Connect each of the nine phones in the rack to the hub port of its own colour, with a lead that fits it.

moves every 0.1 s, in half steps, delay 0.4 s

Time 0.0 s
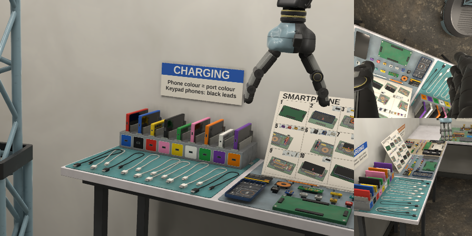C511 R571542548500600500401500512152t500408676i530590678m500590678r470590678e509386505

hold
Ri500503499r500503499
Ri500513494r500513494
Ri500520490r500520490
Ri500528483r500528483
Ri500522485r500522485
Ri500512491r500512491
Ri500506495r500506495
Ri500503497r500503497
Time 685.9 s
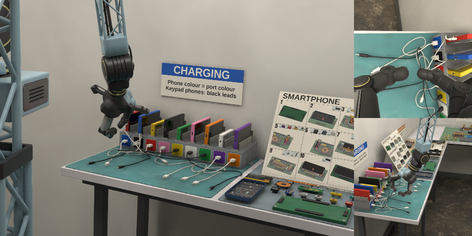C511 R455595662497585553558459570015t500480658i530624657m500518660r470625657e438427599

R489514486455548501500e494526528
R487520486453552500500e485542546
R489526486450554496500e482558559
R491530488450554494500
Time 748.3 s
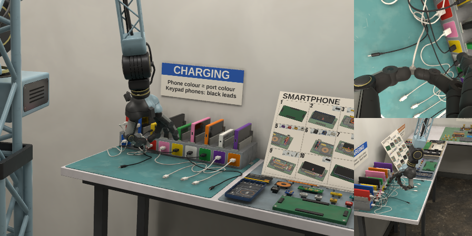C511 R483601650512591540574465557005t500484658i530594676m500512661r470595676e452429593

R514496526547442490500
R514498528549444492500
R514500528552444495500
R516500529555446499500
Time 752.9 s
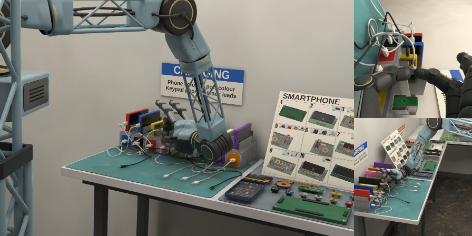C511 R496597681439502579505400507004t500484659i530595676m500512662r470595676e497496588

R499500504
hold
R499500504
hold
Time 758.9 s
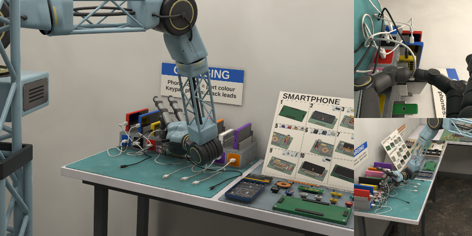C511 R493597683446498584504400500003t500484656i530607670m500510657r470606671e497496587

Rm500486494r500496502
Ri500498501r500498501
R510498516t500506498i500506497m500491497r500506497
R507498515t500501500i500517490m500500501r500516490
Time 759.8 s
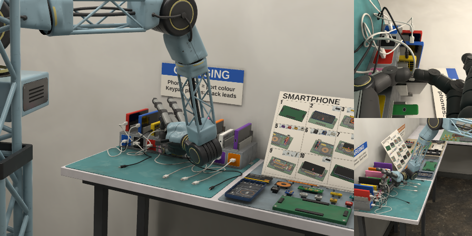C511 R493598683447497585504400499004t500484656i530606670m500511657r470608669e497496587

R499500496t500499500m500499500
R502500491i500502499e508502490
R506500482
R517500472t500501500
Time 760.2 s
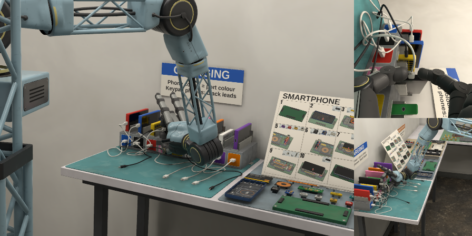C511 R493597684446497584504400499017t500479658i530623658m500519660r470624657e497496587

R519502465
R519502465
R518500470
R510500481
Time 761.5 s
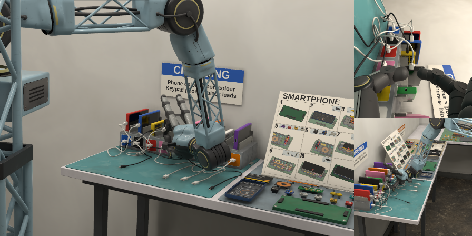C511 R498598672446497584504400499013t500480658i530624658m500517660r470625657e501494581

R468488454447528519500i500505496
R467488460447532521500i500503497
R466490464450536523500i500503497
R467490468452538524500i500505496
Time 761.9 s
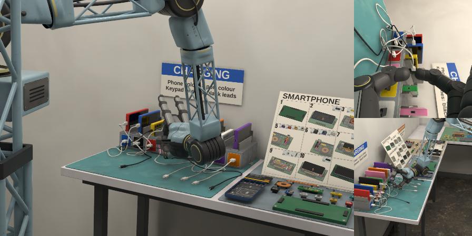C511 R495597663453509588509401515008t500482657i530620661m500513659r470623658e500481579

R466492473454542526500i500505496
R468494476455544528500
R467498480457546529500i500504496
R470498482461550527500i500502498
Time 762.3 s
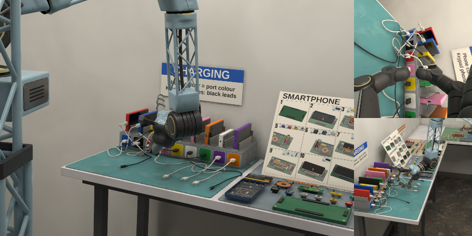C511 R488595653473540588536420547010t500482658i530618662m500515660r470624658e487452579

R470500484463552526500
R469502488463552528500
R472504494465554528500
R476506495467556525500
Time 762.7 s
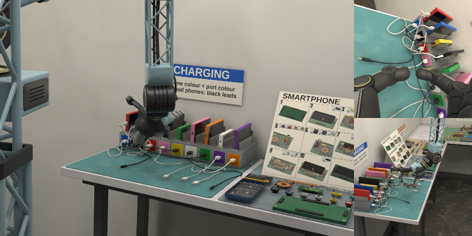C511 R481595647490562578568447551010t500482658i530624658m500515660r470624658e474436580

R477506497466558524500
R477508499466558524500
R478512503468558523500
R482516502468558521500
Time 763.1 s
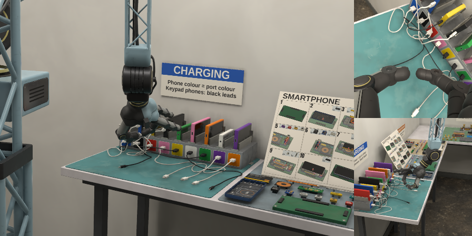C511 R476596644503580560593476527010t500482658i530625657m500515660r470624658e463427582

R485518505467560517500
R483520508466560515500
R484522510464558516500
R490526510464556514500e448538564
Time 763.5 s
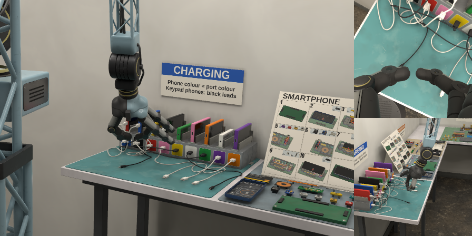C511 R471598642508593537599496487010t500482658i530625657m500515660r470624658e453424587

R494530511469550509500e456546562
R496532509473540506500
R497530507482524504500
R501526504492512500500
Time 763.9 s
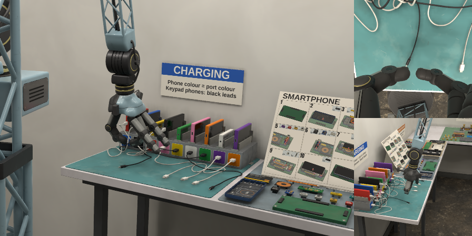C511 R467603642506599509583500445010t500482658i530625657m500515660r470624658e441429599

R500518502
hold
R502500500500498500500
hold
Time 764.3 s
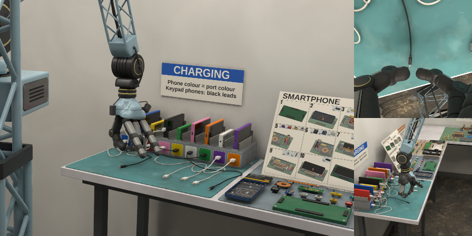C511 R466609643501600491566493426010t500482658i530625657m500515660r470624658e437437608

R500500500
R498506500
R498514498
R500526498
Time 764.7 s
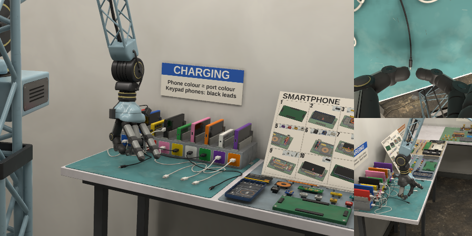C511 R466611643502600491566492425010t500482658i530625657m500515660r470624658e437438609

R500532500500502500500
R500534500
R500530498
R500524500
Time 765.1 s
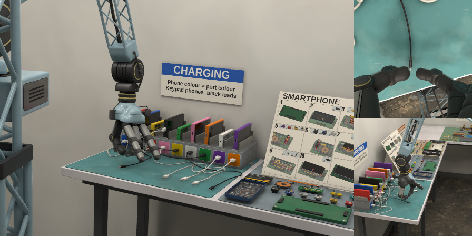C511 R466613643502600491566492425010t500482658i530625657m500515660r470624658e437440611

R500518500
hold
hold
hold
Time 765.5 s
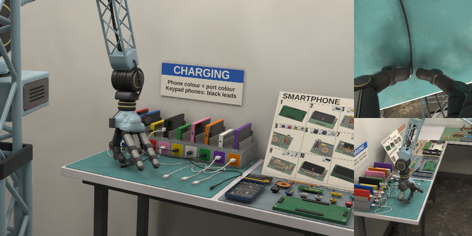C511 R466620643501600490565492425010t500482658i530625657m500515660r470624658e438446613

R500502498
R498504498
hold
hold
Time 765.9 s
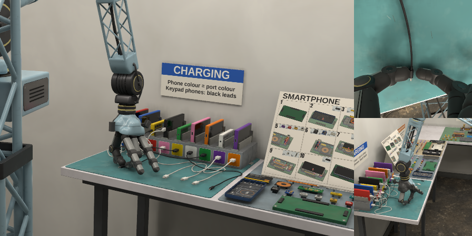C511 R466621643501600491565492425010t500482658i530625657m500515660r470624658e439446614

hold
Rt500502501m500497500
Rt500504501m500495500
Rm500495500
Rt500504501m500495500
Rt500499500m500498499
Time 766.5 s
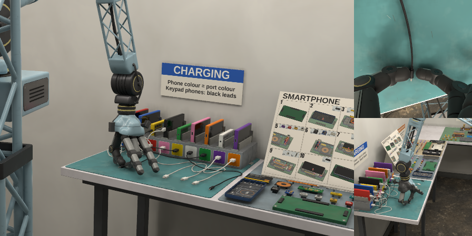C511 R466622643501600491565492425009t500483657i530625657m500515660r470624658e439446614

Rt500501499i500496503m500495497r500499501
Ri500493506r500496503
Rt500503499i500493506m500495497r500495504
Ri500493506r500496503
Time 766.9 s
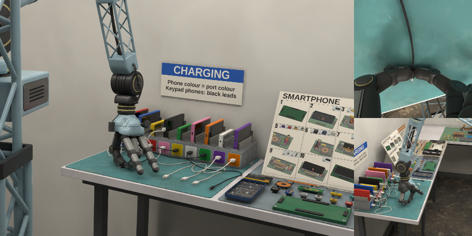C511 R465621643501600491565492425002t500486658i530625657m500512661r470624658e439446614

Ri500494504r500494504
Ri500497502r500494505
Ri500498501r500494504
Ri500498501
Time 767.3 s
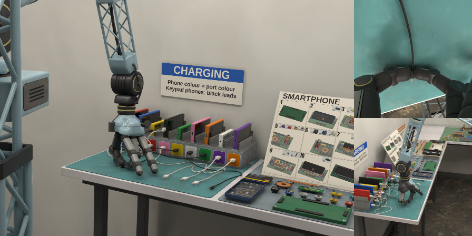C511 R466622643502600491565492425002t500486657i530617663m500511659r470619662e439446614

hold
R500500498
R500496500498500502500
R500490500497500505500
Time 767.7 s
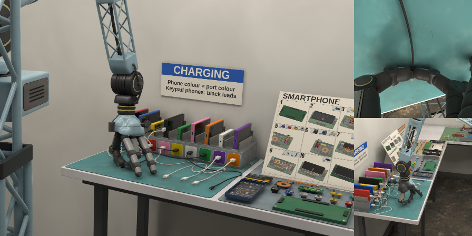C511 R466622643502600491565492425002t500486657i530613666m500511659r470612667e438446614

R502484500497500505500i500499501m500495498r500499501
R500480500495500505500t500503498i500497502m500494498r500497502
R500478502495500505500t500504498i500495503m500493497r500495503
R500480500495500505500t500505497i500494504r500494504
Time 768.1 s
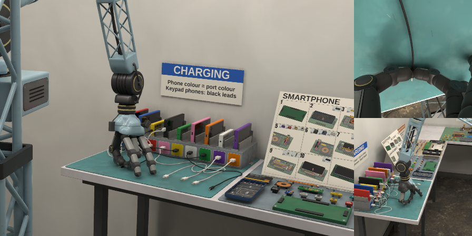C511 R466621643500599490566492425001t500486657i530611667m500511659r470611667e439446613

R502484500497500505500i500494504m500492496r500494504
R500488500496500503500t500506497i500494504m500491496r500494504
R500492500i500494503m500490495r500494503
hold
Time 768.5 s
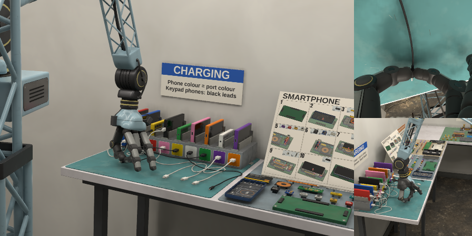C511 R466616643496599486566492425001t500486658i530607670m500510660r470607670e440444611

Rt500507496i500495502m500490494r500495502
Ri500496502r500495502
hold
hold
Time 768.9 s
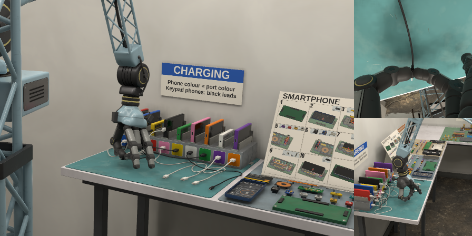C511 R465614643495599485566492425001t500486658i530600674m500510660r470600674e441443611

R502486502t500510494m500486491r500501500
R505468503500498502500i500501499m500485491e506478482
R507450505500492502500t500511493i500502499m500484490r500502499e510466471
R513440505503484504500m500483490e513460465
R517436511506468509500t500512493i500501500e525458454
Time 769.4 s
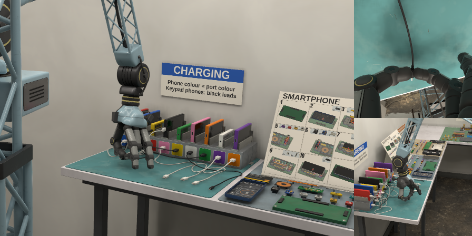C511 R466614643495599485566492425001t500486658i530596676m500510660r470596676e441443611

R521436510509452514500i500499500m500482489r500499500
R522440510512440516500
R523446512514438516500t500512492i500498501m500481488r500498501
R521454512514436516500
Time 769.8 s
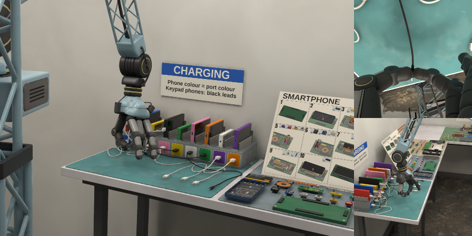C511 R468603644494599486573495432000t500486658i530598675m500510660r470597675e444434603

R523458513515436515500
R525462511517434515500
R523466512519434514500e568504445
R523472513519434514500e568510447
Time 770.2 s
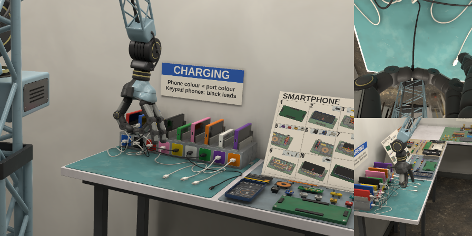C511 R472591647489599491595508470000t500487658i530596675m500510661r470596675e455428590

R525476513521434512500e565516449
R523482513523432512500
R523484512524432509500
R525488513526434509500
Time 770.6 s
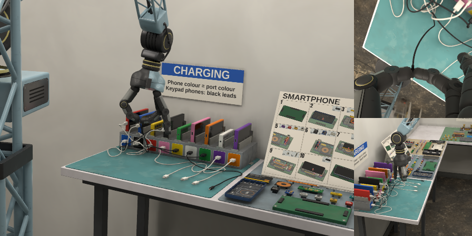C511 R477583650482598496596518521000t500487658i530596676m500510661r470595676e468428579

R525494513526434509500
R523498513528434506500e564546456
R523502513528434504500e564550456
R525506513529434504500e561556461
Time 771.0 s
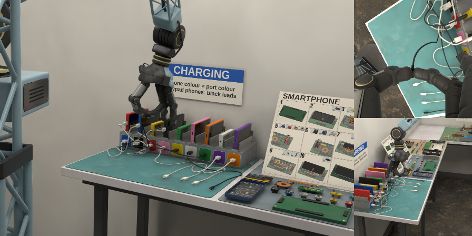C511 R482579653476597502571516568000t500487658i530596676m500510661r470595676e481433569

R526510515531436504500e558560463
R524516515531436504500
R524518515533436501500
R526524515535438501500
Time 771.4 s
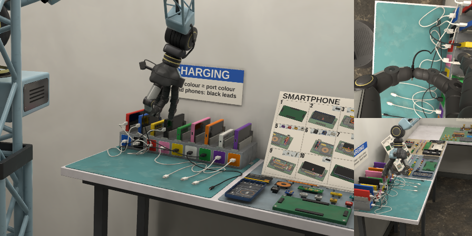C511 R487579656469595507528502596000t500487658i530596676m500510661r470595676e494444560

R526528517535440499500
R526532517535440499500
R525536519536442496500e540594477
R525540521536444496500
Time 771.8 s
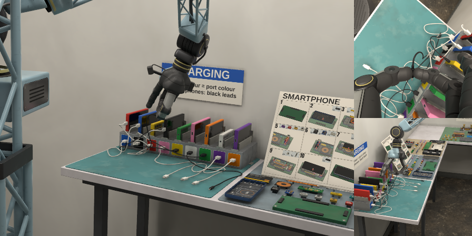C511 R492582659463592513480478596000t500487658i530596676m500510661r470595676e505459553

R527544523536446496500
R525546530530456496500
R525544532522470495500
R521534530512486498500
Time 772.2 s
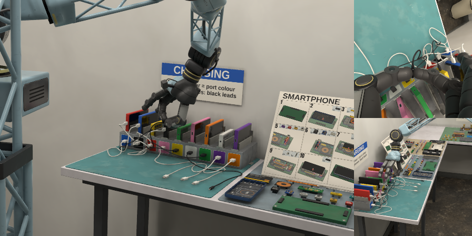C511 R497589663457588518441457569000t500487658i530596676m500510661r470595676e513479549

R516522527504496499500
R508510517
hold
hold
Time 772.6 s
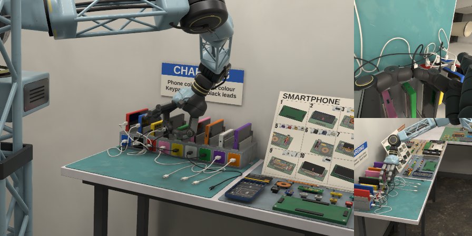C511 R503599670453585522424448539000t500487658i530596676m500510661r470595676e515495552

hold
R500500500i500508496r500507497
Ri500511494r500512494
Ri500511494r500511494
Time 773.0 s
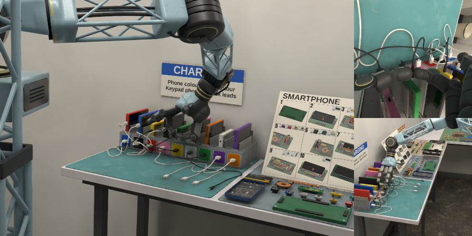C511 R505601673453585522424448539000t500487658i530596676m500510661r470595676e515496554

Ri500511493r500511493
Ri500511493r500511493
Ri500511492r500511493
Ri500510492r500510492
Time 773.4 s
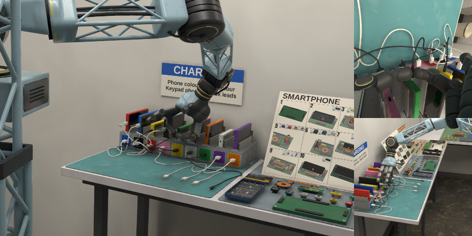C511 R505601673453585522424448539000t500487658i530602673m500510661r470601673e515496554

Ri500510492r500510492
hold
hold
R501500504
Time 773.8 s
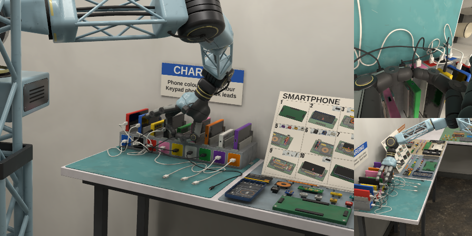C511 R505601673453585522424448539000t500487658i530616664m500510661r470617663e515496554

R501500506
R502502510
R502502512500498498500
R502502512
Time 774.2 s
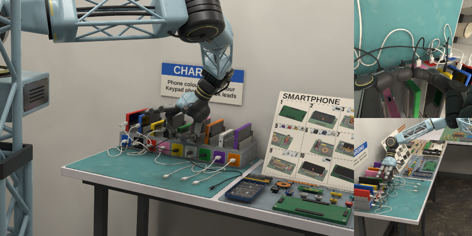C511 R505601673453585522424448539000t500487658i530625657m500510661r470625656e515496554

R502500508
hold
hold
hold
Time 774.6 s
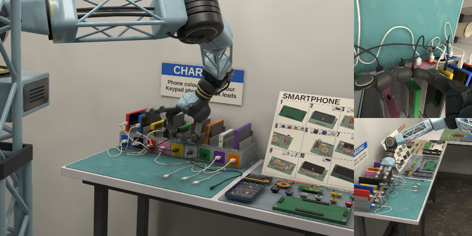C511 R505601675453586521423449538000t500487658i530625657m500510661r470625656e514497557

hold
R498500502
hold
R498502502
R500502502
hold
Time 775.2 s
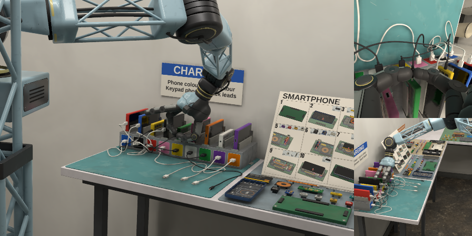C511 R506601676453586521423449538000t500487658i530625657m500510661r470625656e514497557

R498502502
R498502502
hold
R500500502
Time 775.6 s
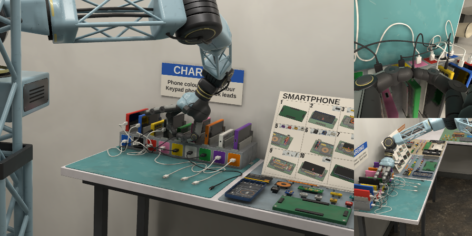C511 R506601676453586521423449538000t500487658i530625657m500510661r470625656e513498558

R500500502
R501500504
hold
R501500504
R503500504
R503500505
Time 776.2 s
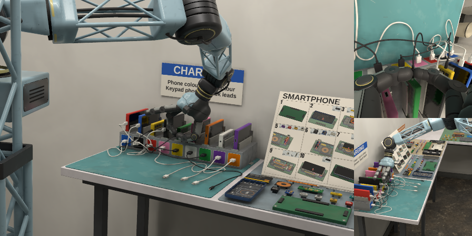C511 R506601677453586521423449538000t500487658i530625657m500510661r470625656e513498558

hold
R501500504
hold
hold
hold
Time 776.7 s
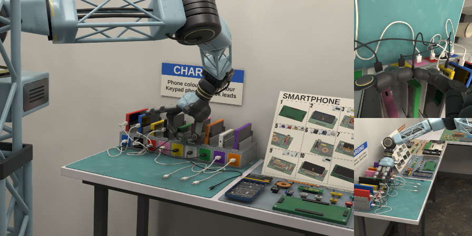C511 R506601677453586521423449538000t500487658i530625657m500510661r470625656e513498559

R501500506
hold
R504500507
R504498507
R504500507
R504500507
R504498509
R504500509
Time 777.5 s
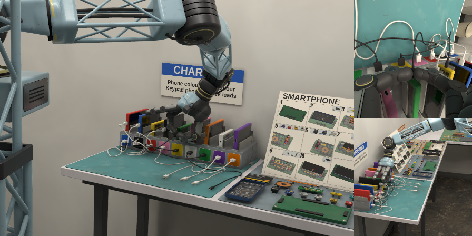C511 R506601677453586521423449538000t500487658i530625657m500510661r470625656e513498559

hold
R504500509
hold
R504500509
